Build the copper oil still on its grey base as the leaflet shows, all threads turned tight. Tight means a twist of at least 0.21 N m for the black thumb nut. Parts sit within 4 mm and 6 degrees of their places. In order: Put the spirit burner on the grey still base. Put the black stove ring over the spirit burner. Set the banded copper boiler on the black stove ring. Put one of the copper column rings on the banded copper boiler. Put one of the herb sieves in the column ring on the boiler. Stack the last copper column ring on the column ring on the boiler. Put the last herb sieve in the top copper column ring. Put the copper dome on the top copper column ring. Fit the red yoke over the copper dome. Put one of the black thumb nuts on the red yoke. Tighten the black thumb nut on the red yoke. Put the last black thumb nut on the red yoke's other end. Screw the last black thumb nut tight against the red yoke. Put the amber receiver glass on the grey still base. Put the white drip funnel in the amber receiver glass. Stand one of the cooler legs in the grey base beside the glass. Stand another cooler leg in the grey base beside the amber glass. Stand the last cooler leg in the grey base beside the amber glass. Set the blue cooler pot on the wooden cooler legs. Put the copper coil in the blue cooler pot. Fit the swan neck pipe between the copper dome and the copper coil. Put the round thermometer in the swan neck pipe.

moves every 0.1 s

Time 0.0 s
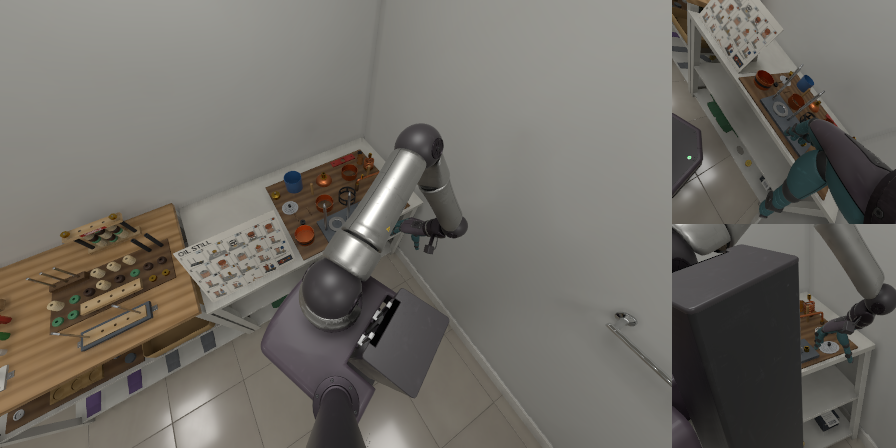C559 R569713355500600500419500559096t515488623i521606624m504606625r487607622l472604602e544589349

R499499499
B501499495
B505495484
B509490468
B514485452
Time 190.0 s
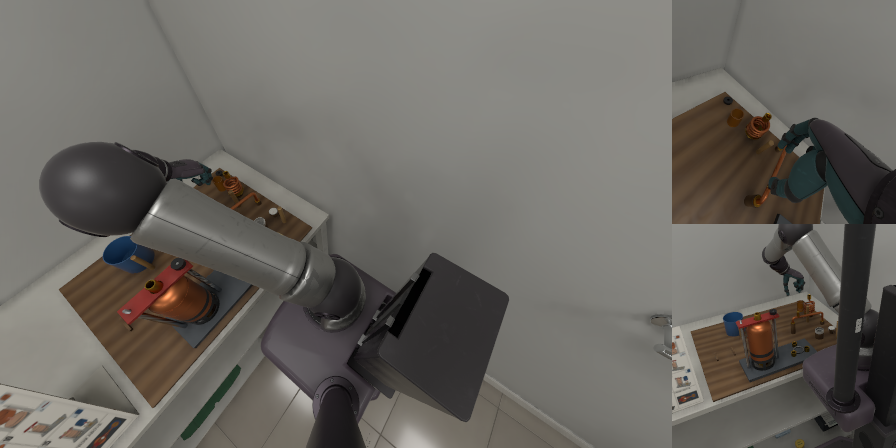C559 R391645368499600500547500588044t514517625i523576625m507577625r490540566l478539560e439551289

R490514536500483500500
R484522556500474500500
R480527566500469500500
R478528571500466500500
R478529574500465501500
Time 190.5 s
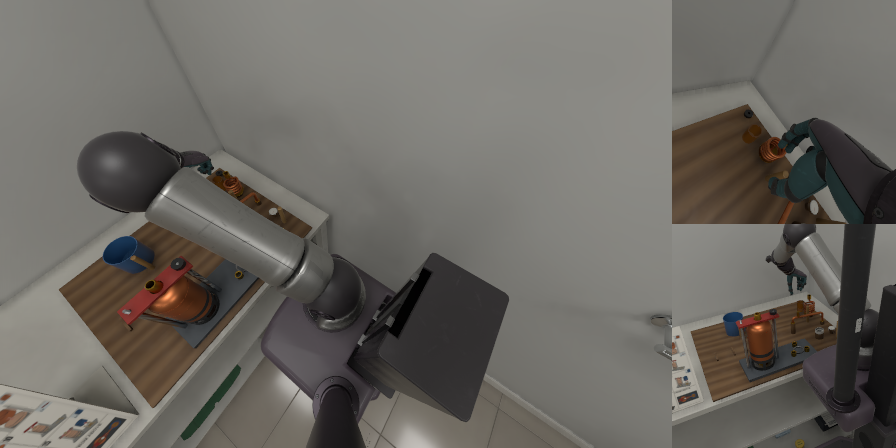C559 R385652386500600499518501598045t514517625i523577625m506577625r490540566l478539560e436558302

R478529575501464501500
R478530575501464501500
R478532574501464501500
R479535572501464501500
R483544562501465501500
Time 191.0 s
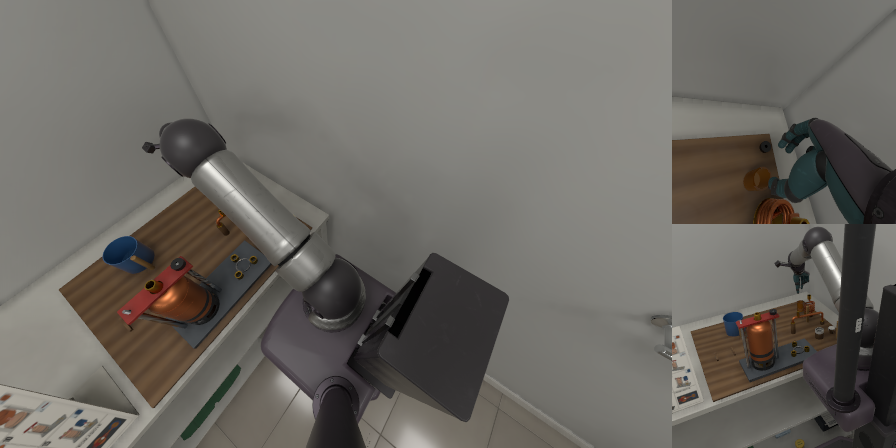C559 R375665414501600499470501595045t514517625i523577625m506577625r490540566l478539560e440574330

R488552550501467502500
R494553532501474502500
R498548518501482502500
R500532507
R500518502
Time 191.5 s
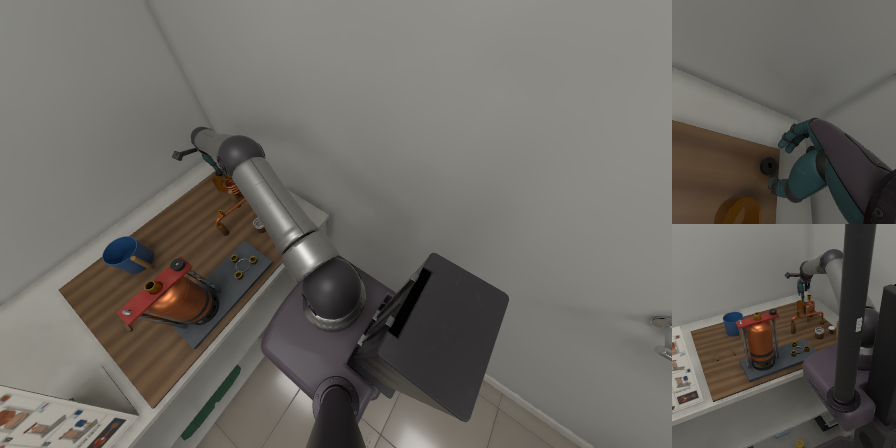C559 R372684427500600500440500580045t514517625i523577625m506577625r490540566l478539560e447597348

hold
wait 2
R501499499
hold
hold
R501510498t501507500i500494500m500494500
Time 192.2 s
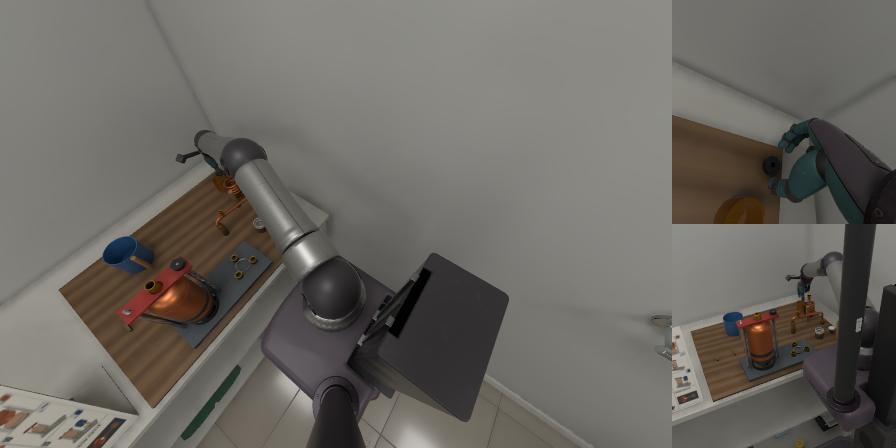C559 R372685427500600500440500580045t514517625i523577625m506577625r490540566l478539560e447598348

R501520497t501513500i500488500m500488500
R500522496t500512500i500488500m500488500
R500515497t500505499i500498500m500498500
Rt501510497i500496498m500497498r500500498l501500498
R501502499t501511497m500496498r500500497
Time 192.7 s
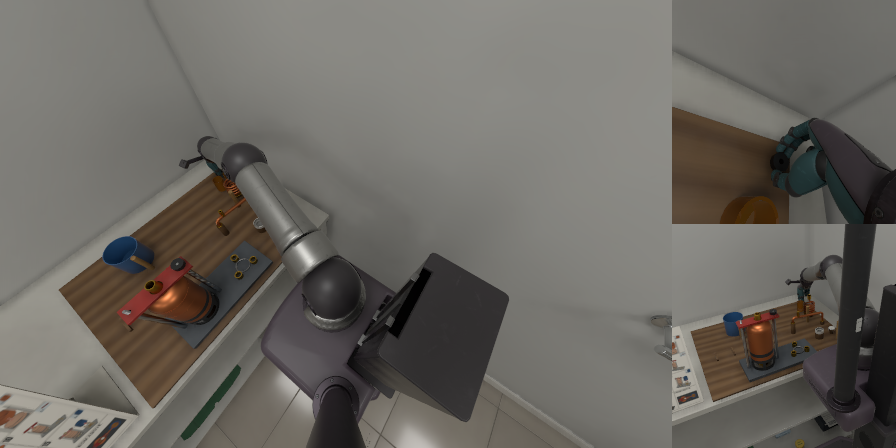C559 R372691427500600500440500580024t515528624i524567625m506567625r490540565l478539559e446602348

R501500499t501512497i499493499m500494498r500500497l501500497
Rt501512497i499493499m499493498r500501498
Rt501513496r500501498l500501498
Rt502514496i499492498m500493498r500501498
Rt502515496m500493498
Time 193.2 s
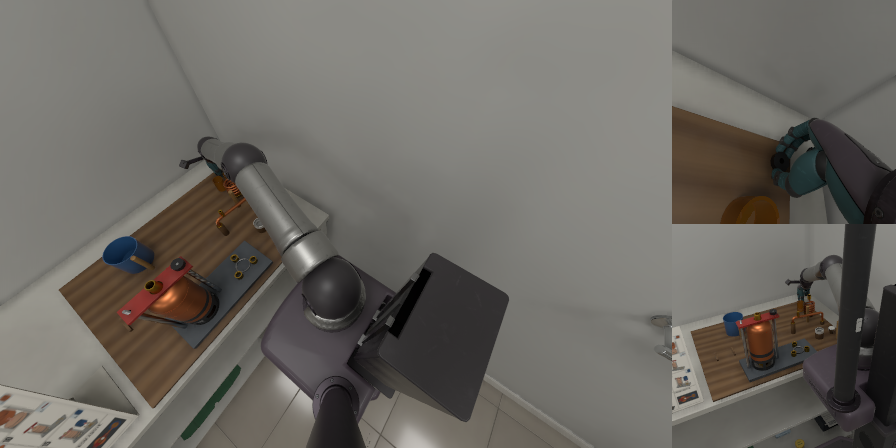C559 R372691427500600500440500580022t515529624i524566625m506566625r490541561l479540555e446601348

Rt502516496i498491498m500492498r500500499l500500499
R501498499t502517495m500491497r500500499
R501488499500498500500t502519494i498490497
R501475498500495500500
R502454493500486500500t502521493i499489496m499490496r500501499l500501499
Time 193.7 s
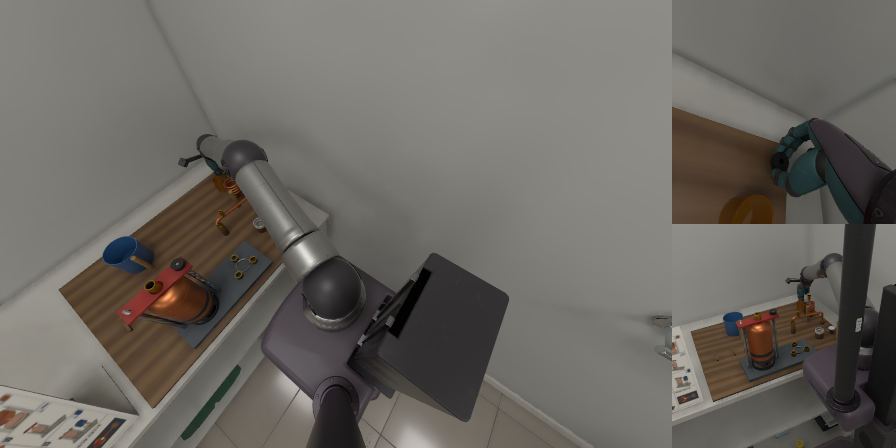C559 R372687426500600500437500578022t515529624i523566625m506566625r490541560l478540554e447600349

R503439484500475500500
R504433465500466500500t502523492i498488496m500489495r500501499
R506435447500460500500
R507445429500457501500t502525491i498487496r500500499l501500499e555453508
R508454418500455501500t503526490m499488495e554462507
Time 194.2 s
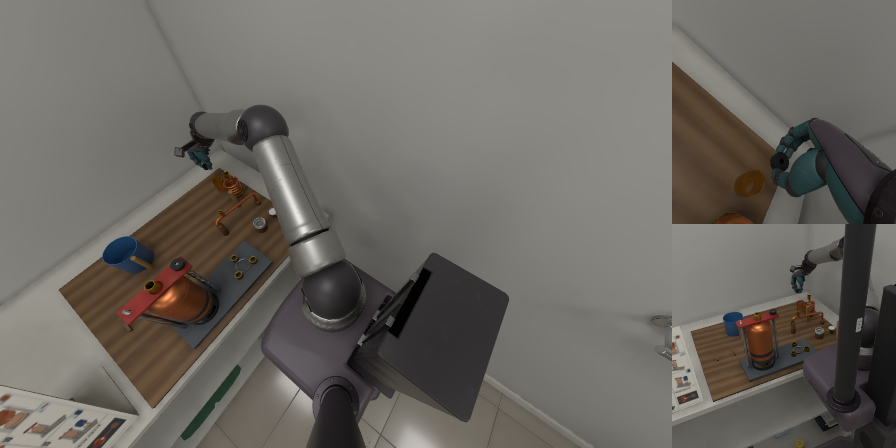C559 R374665410500600500409500542021t515529624i524566625m506565624r490542559l479541553e463581352

R508461413500455501500t503527490i498486496r500500499
R508464410500454500500t503528489m500487495
R508466409499455500500t503528489i498485495r500501499l500500499
R509467409499455500500t503529488i498484495m500486494
R510468410499455500500t503530488m499485494r499501499
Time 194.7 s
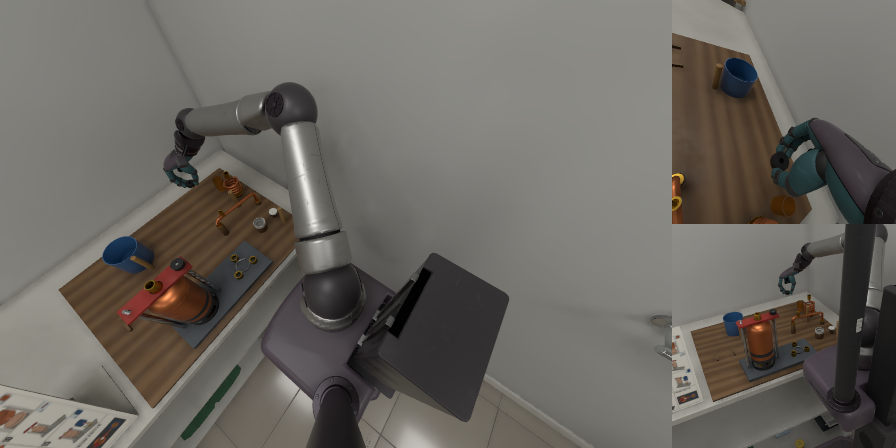C559 R376652376500600501401500484021t516530624i524566625m506565625r490543558l479541552e479570352

R510468410499455500500t503531487i498483494r499500499l500501499
R510468409499455500500
R510468409499455500500t503529488i497484495r500500499
R510468409499455500500m500486494
R510468410499455499500t503528489i497485495e488498496
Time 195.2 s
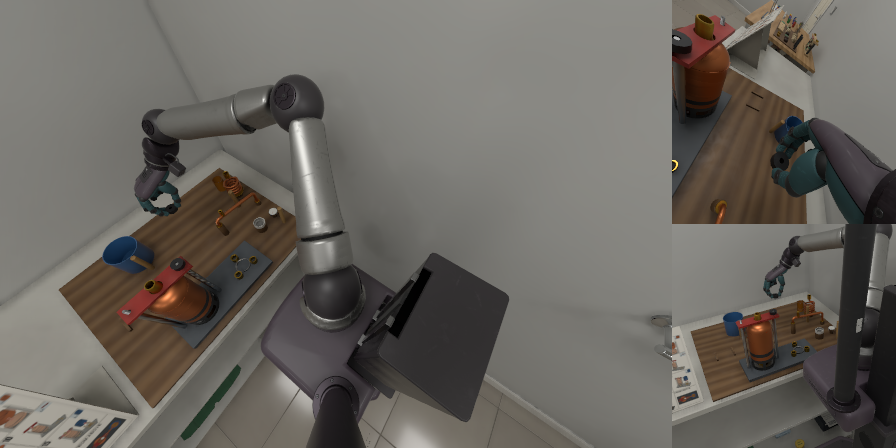C559 R380639342499600501427500431021t516530624i523566625m506565625r490543557l478542551e482566350

R510468410499455499500
R510468410499455499500
R510468410499455499500t502527490m499487495
R510468410499456500500
R509468410499456500500t502526490i498485495
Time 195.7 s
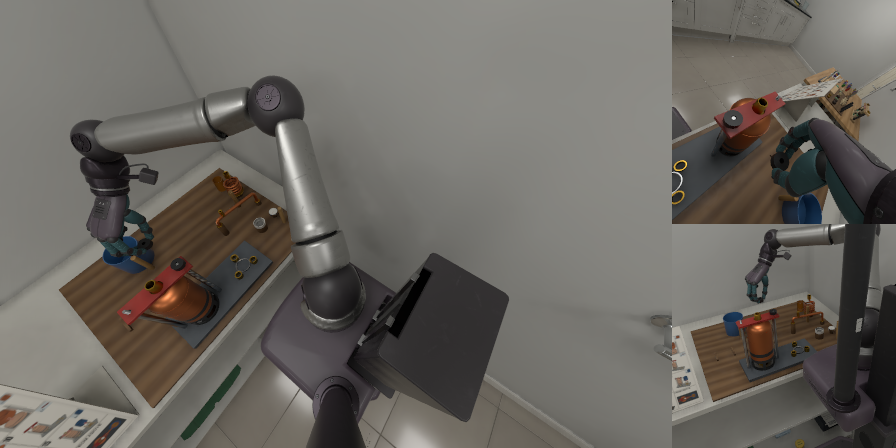C559 R383627308500600500479500402021t515530624i523566625m505565625r490543557l478542551e474565347

R510468411499456500500
R510468412500456500500
R510472417500458499500
R508488434500466499500
R506505455500476499500
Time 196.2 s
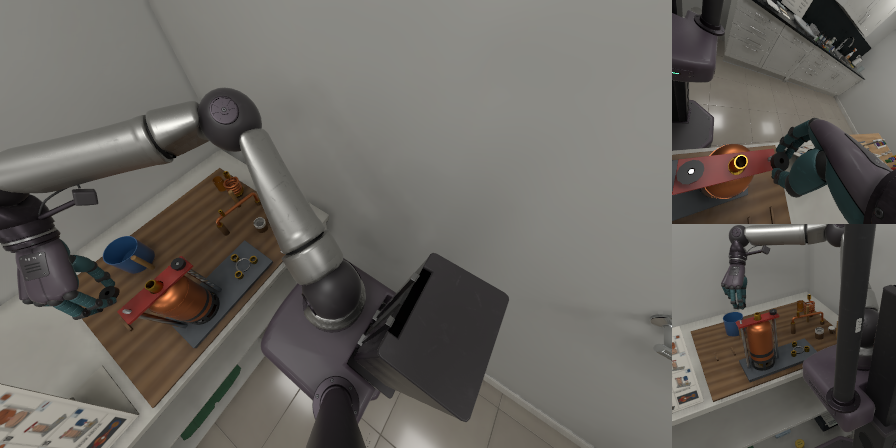C559 R386618277500600500533500406021t515530624i524566625m505565625r490543557l478542551e456564337

R504513477500487500500
hold
R502504497499498500500
hold
hold
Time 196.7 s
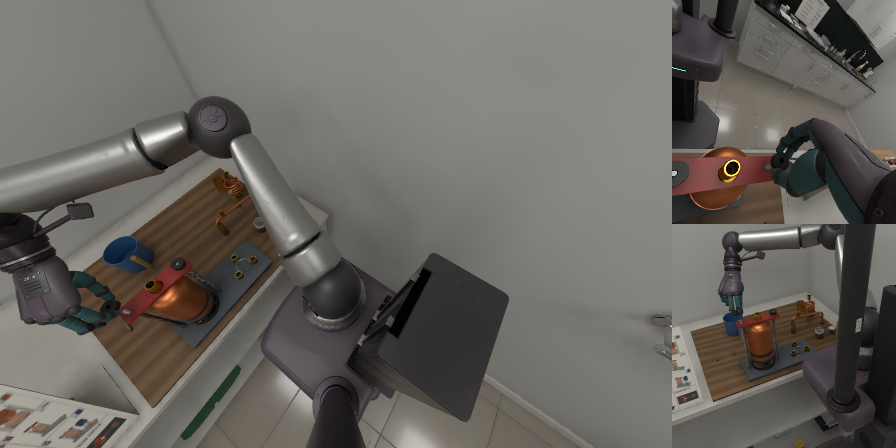C559 R386621272501600500540500409021t515530624i524566625m505565625r490543557l478542551e451566335

hold
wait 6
R502502500
R502504500
R501506500
R501507500
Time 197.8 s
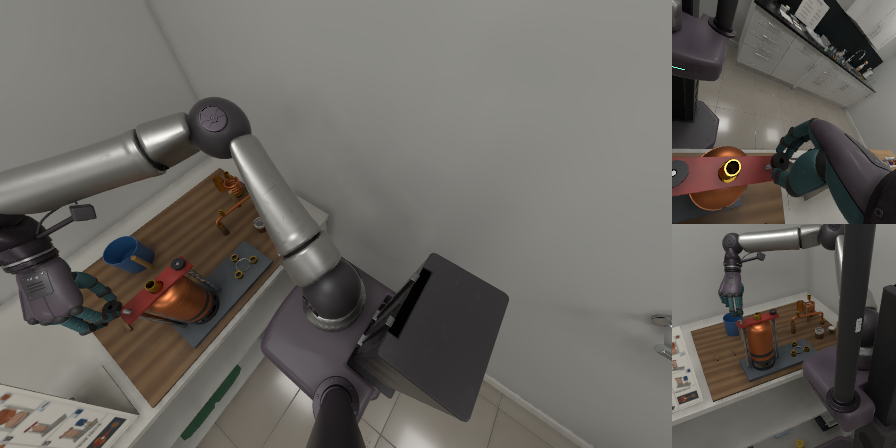C559 R386622272501600500540499409021t515530624i524566625m505565625r490543557l478542551e451567335

R501507500
R501508500
R501507500
R501507500
R501507500
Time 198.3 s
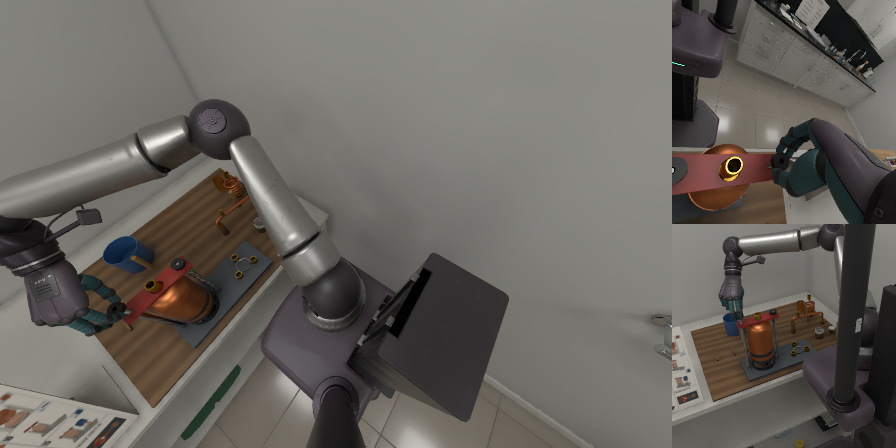C559 R386626272501600499540499409021t515530624i524566625m505565625r490543557l478542551e450568335

R501507500t501526490
R501508500
R501507500
R502507500
R502507500
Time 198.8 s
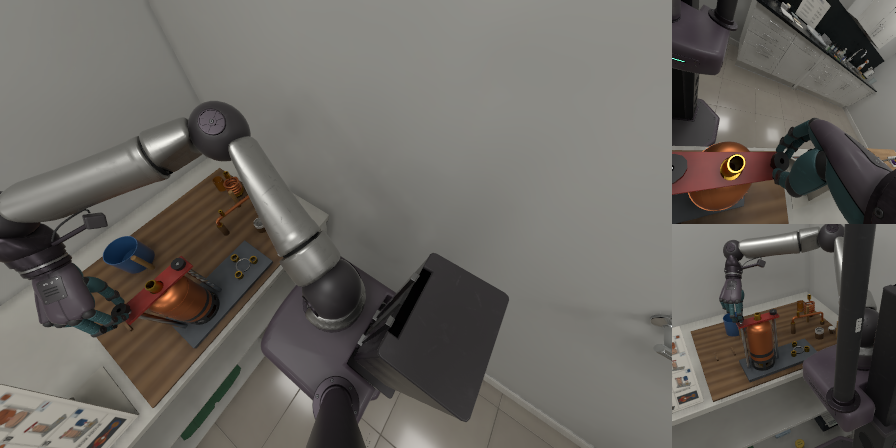C559 R386629272501600500540499409021t514530624i524566625m505566625r490543557l478542551e449569336

R502508500
R501508500
R501507500e497507503
R501499500e499501500
hold
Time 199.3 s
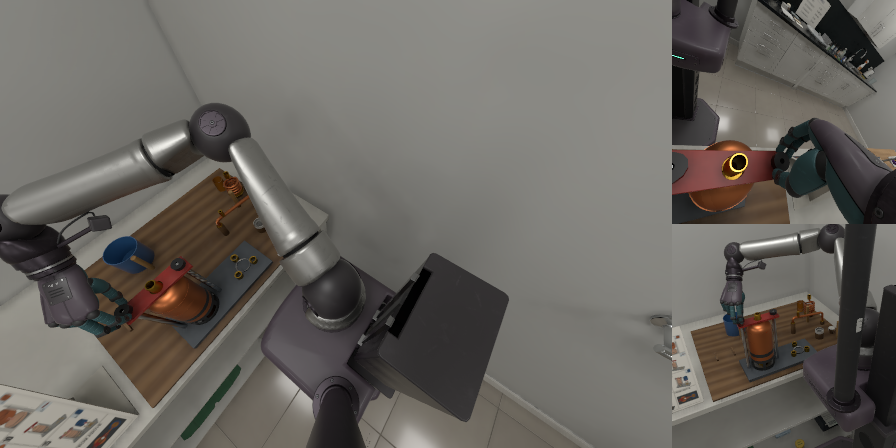C559 R386630272501600499540499409021t514530624i524565625m505565625r490543557l478542551e449570336

hold
hold
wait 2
R501499499500521500500
R501499499500543500500
R501499500500561500500
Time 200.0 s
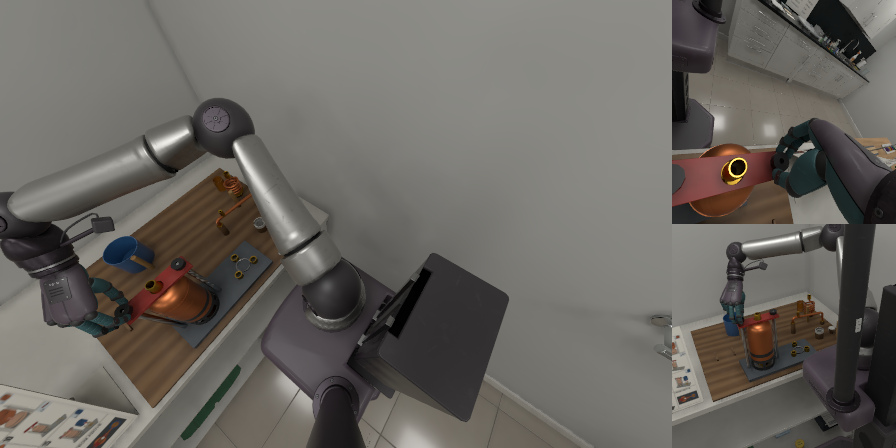C559 R386630272501600500526500403021t514529624i524565625m505565625r490543557l478542551e453567337

R501499500500569500500
R501499500500571500500
R501499499499572501500t503526491m501488495
R500500500499572501500
R500500500500570501500
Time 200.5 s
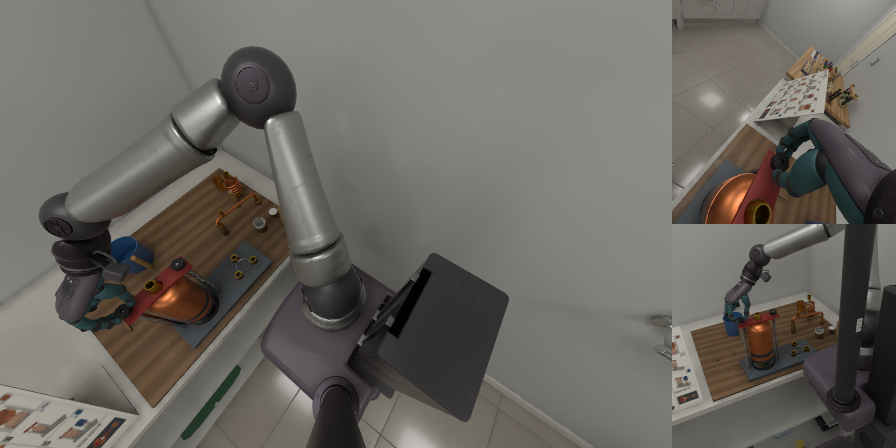C559 R386630272501600500438500422021t513529624i524564625m507565625r490543557l478542551e476544326

R500500501500561501500t505527490
R500500501500550501500
R500500501500542501500
R501500501500537501500
R501499500500536501500
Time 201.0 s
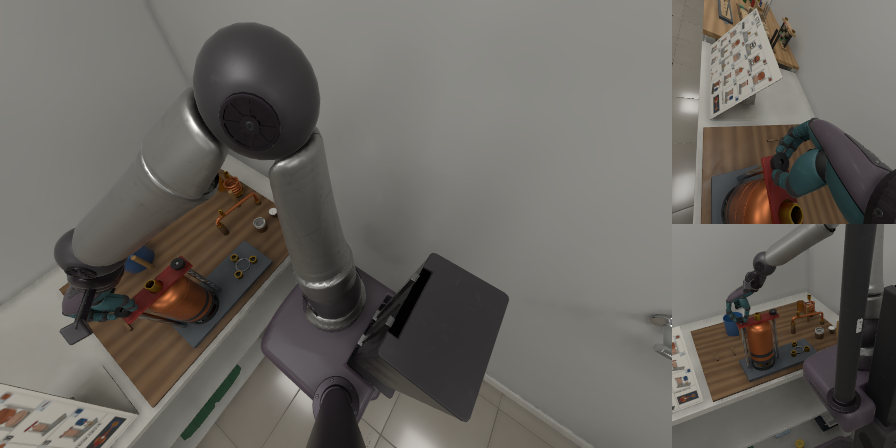C559 R386630272501600499402500481021t514528624i524564625m507565624r490543557l478542551e484530294

R501499500500535501500
R501499500500535501500
R500499500500536500500
R500500501501543500500t506527490
R500499501501550500500
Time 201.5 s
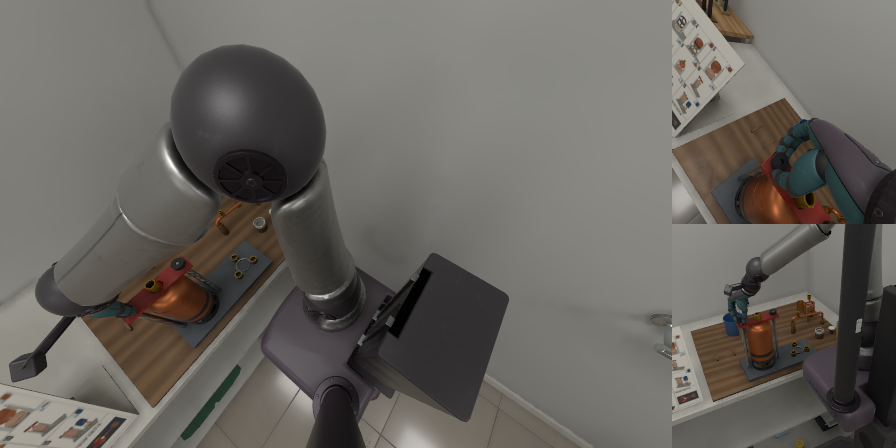C559 R386630272500600498404501528021t514529624i524565625m507565625r490543557l478542551e485528283

R500499501502558500500e467506493
R499499501502564501500
R499499501502568500500
R499499500502571500500
R500499500502572499500
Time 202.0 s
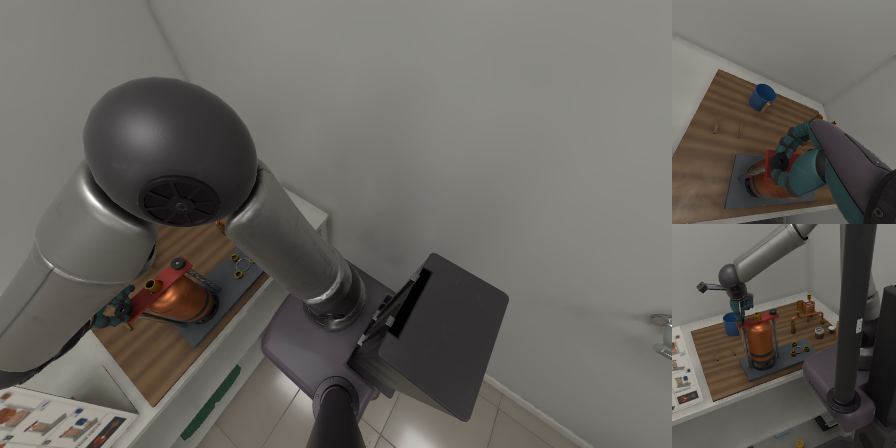C559 R386630273499600498457501590021t515528624i524565625m507565625r490543557l478542551e470532280

R500499501501572499500
R500499501501572499500
R500499501501572499500
R500499501501572498500
R500499501501572498500
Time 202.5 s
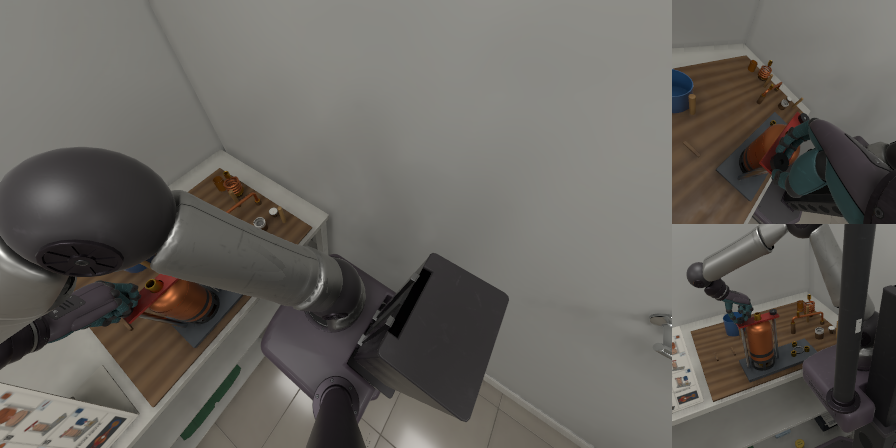C559 R386630273498600500549501587021t515528624i524564625m507565625r490543557l478542551e451541275

R500499501501560498500e469523494
R500499501501540499500
R501499501500520499500
R501499501t507527490m499488495
hold
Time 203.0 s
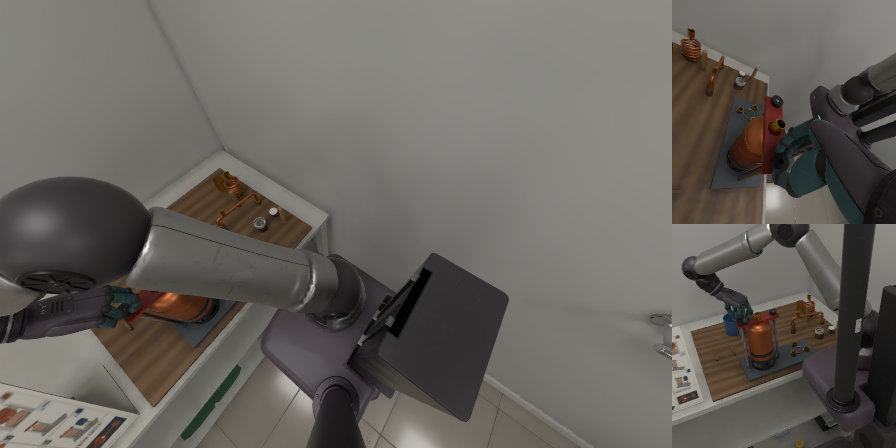C559 R386630272499600501587500549021t515529624i524565625m507565625r490543557l478542551e444547273

hold
hold
R501499500500500500500
hold
hold
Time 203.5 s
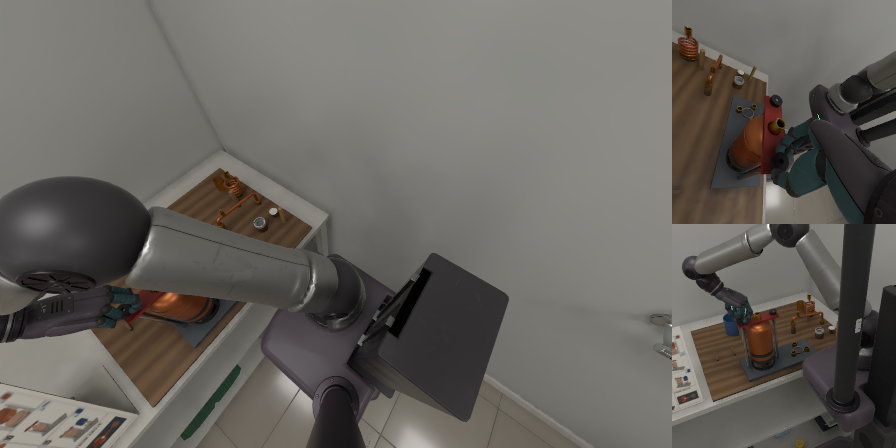C559 R386630272499600500588501548021t516529624i524565625m507565625r490543557l478542551e444547273

hold
R501499501500498499500t503517495i498491497m500493497
R501499502501496499500t500503500i500498500m500499500
R501499502501494499500t500498500i500502500m500502500
R501500501501490499500t500497500i500504500m500504500
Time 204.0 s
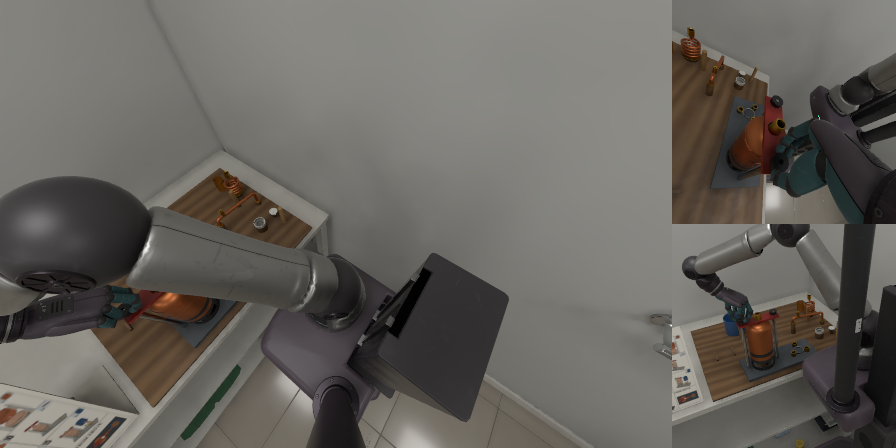C559 R386630273499600501586501550025t515527625i524566625m507566625r490543557l478542551e444546273

R501501501500472499500t500492500i500508500m500508500r500499501l500499501
R501501500500450499500t500491499m500509500r500498504l500500503
R502501499500433500500t500494500m500505500l501498505
R502500499500424500500t500498500i500502500r500497504l500499503
R502500499500421500500t500501500r500499505l501498503
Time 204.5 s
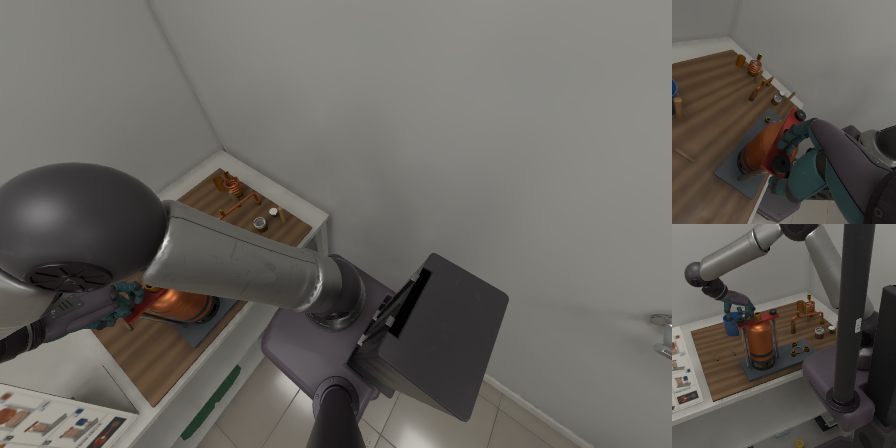C559 R386631273499600500542501591042t515518624i524574625m507575625r490540561l478540555e453540272

R502500499501419499500l501498503
R502500499501419500500r500501503l501499503
R502500498501420500500
R502500499501422500500
R503500499501425500500r500500501l500500501
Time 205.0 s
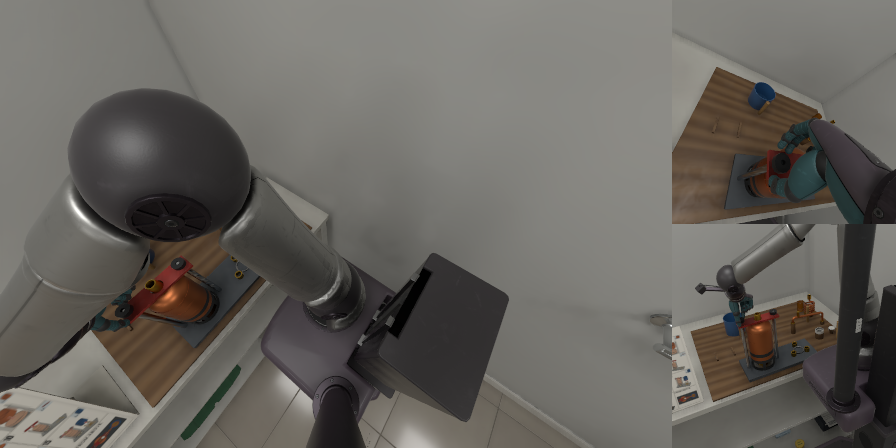C559 R386631272500600499441501581041t515519624i524575625m507575625r490540565l479539559e474531278

R503499500501434501500
R502499500500446501500
R501498500500457501500
R500499501499463501500
R500498501499465501500
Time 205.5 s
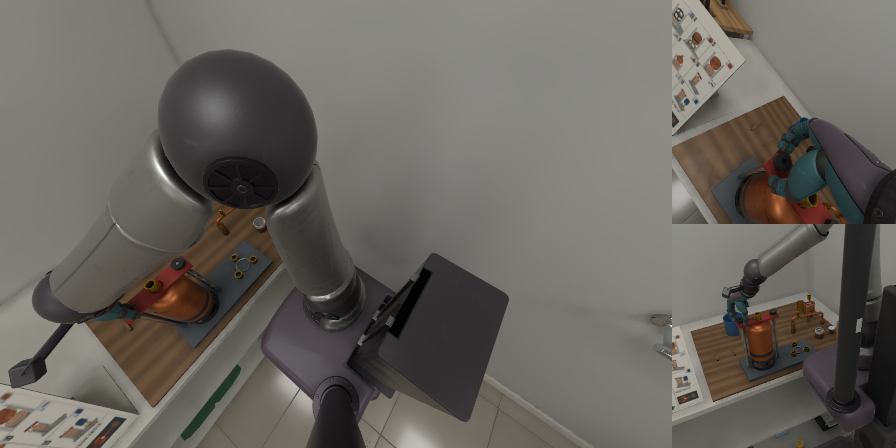C559 R386631272501600500402501520041t515519624i524575625m507575625r490540566l479539560e485528283

R501499502500466501500
R501499502500466501500e498503531
R500499502500466501500
R500498501500465501500
R500498501499458501500
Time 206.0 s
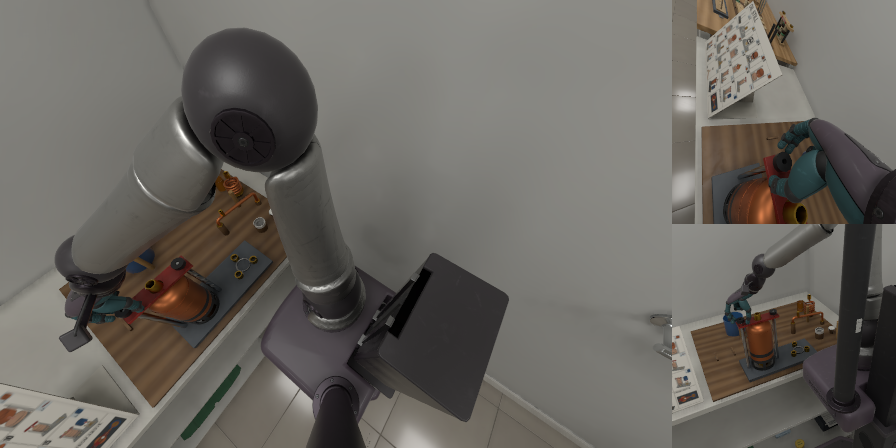C559 R386632272501600500403501475041t515519624i524575625m507575625r490540566l479539560e484530294

R501498500499445501500
R501497501499433501500
R500496502499424502500
R500497503499421501500
R501499502499420501500
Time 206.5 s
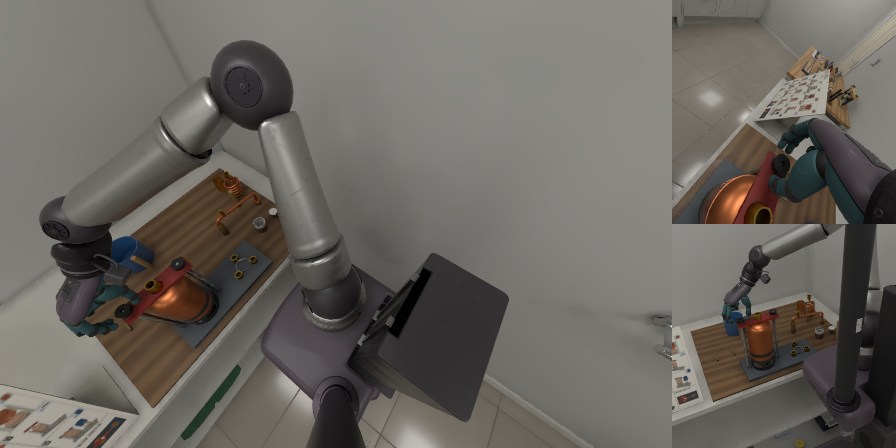C559 R386631271500600501455501411041t515519624i524575625m507575625r490540566l479539560e472546326

R501501502500420500500
R502501501500420500500
R501502501501419499500
R501502500501419499500
R501501500501432499500
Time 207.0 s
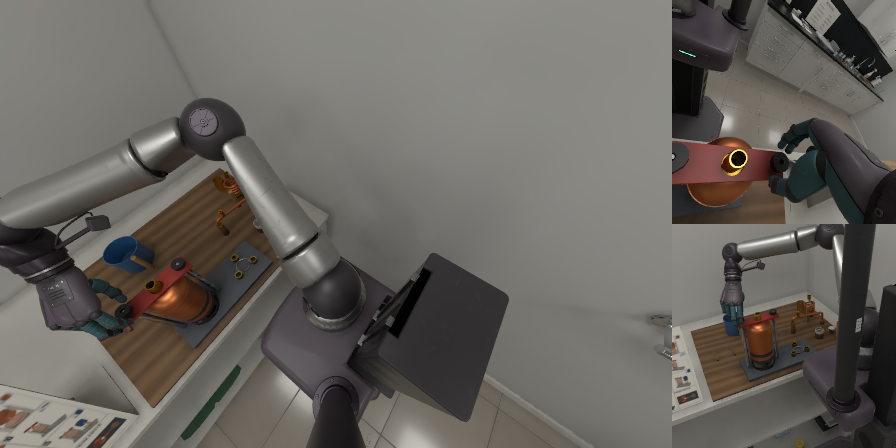C559 R386631272499600499557500418041t515519624i524575625m507575625r490540566l479539560e446567331

R501501500501455499500
hold
hold
R502500500
hold
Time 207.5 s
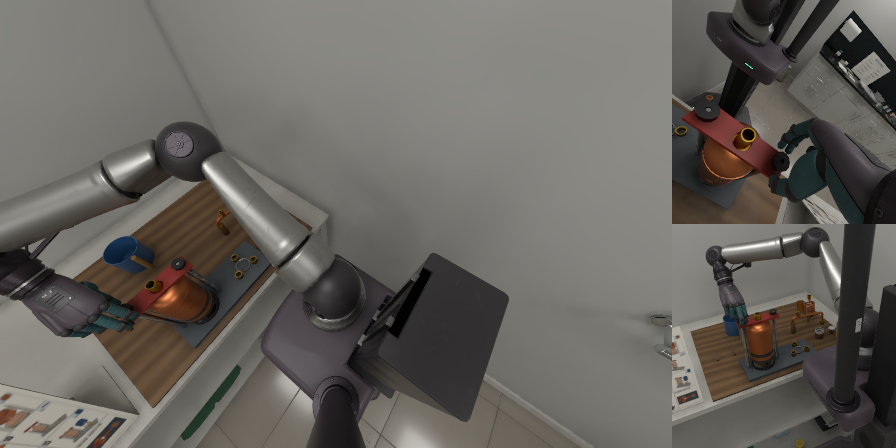C559 R386631272500600499584500446041t515519624i524575625m507575625r490540566l479539560e438572326

hold
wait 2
R502499501
hold
hold
R502499500500502500500t500511500i500489500m500489500
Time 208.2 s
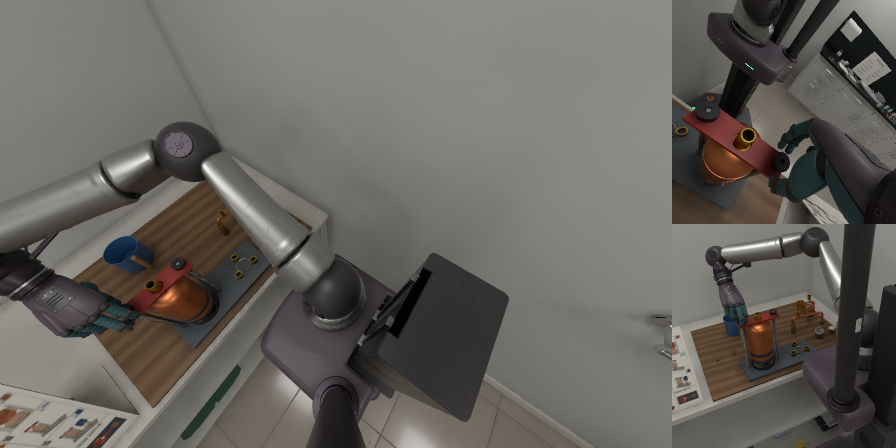C559 R386631272500600500584500446040t515519624i524574625m507575625r490540566l479539560e438571326

R502499500500503500500
R502500500500505500500t500511500i500488500m500488500
R502500500500508500500t500501500i499500500m499501500
R502500500500526500500t501511496i499497498m499497497r500501498l500501498e516494514
R501500500500545500500t503522492i498492496m499493495r500500497l501500497
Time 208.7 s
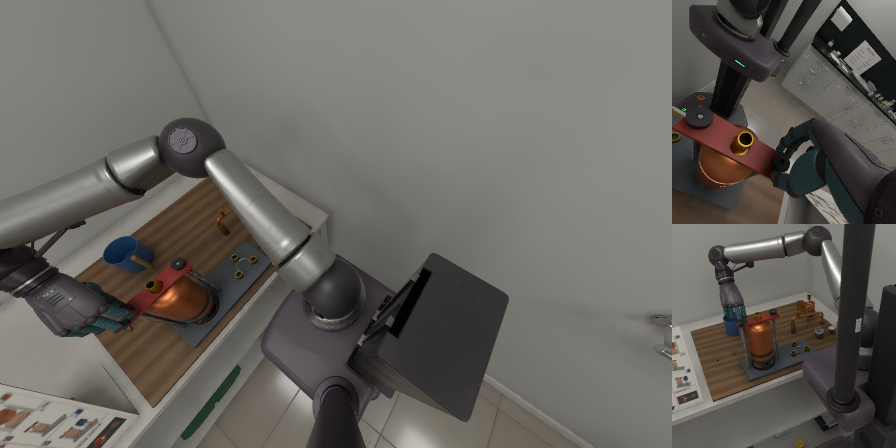C559 R387631272500600500575500433023t515527624i524566625m506565624r490540565l478539558e440571327

R502499500500562500500t503526490i498489496m500490495r500500497l501500497
R502498500500570500500t503526491i498487496m500489496r500500497l501501497
R502498500499573500500r500500497l501500498
R502498500499574501500t504525491r500500497l500500498
R502498500499574501500r500500497l500500498
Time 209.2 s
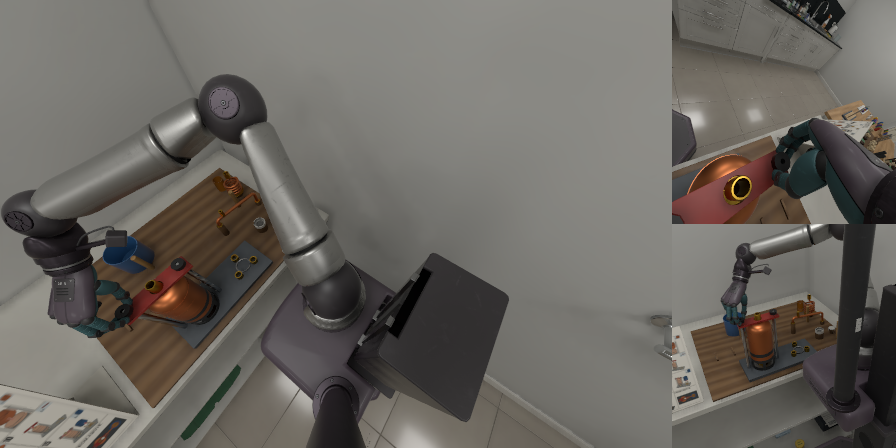C559 R386631272500600501492501400022t514528624i524565625m506564624r490540560l479539554e460557333

R502498500499574501500
R502499499499574500500r500501497l500501498
R502499499500573500500
R502499500500564501500
R502499500500554501500t505526491r500501499l500501499
